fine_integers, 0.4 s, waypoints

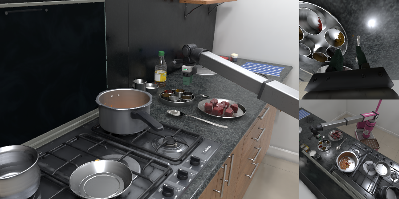R 520 -1091 85, 0 0 -100, -61 -79 0, 37. Camera 1086 438 622, -20 -90 -38, -98 21 3
52032,-109055,8545,-29680,10171,40,3738

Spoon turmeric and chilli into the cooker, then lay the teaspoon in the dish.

48408,-109898,7145,-29307,11083,109,3738
